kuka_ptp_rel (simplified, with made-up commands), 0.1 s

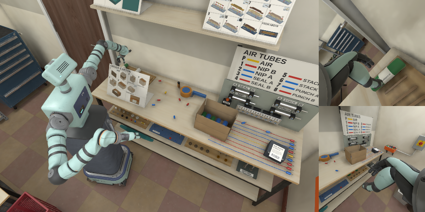R joints 59 78 -24 107 116 -80 78, 492 -231 432, 0 57 -82, 100 0 0, 32, tips 13 17 105, 18 62 106, 4 62 105. L joints 24 105 -88 63 129 -68 139, 81 790 110, 7 -3 -100, 91 -40 8, 48, tips 12 -9 105, 18 -69 105, 4 -70 105. Torso joints 318. Base. Camera 746 -738 1323, -12 63 -77, 99 14 -4

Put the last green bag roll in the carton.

R: PTP_REL {A1 0.05, A2 0.19, A3 0.04, A4 0.41, A5 -0.02, A6 0.02, A7 0.34}
R: GRIP(31.9)
L: PTP_REL {A1 -0.77, A2 -1.32, A3 -0.30, A4 -1.10, A5 0.20, A6 1.26, A7 -0.64}
L: GRIP(47.8)
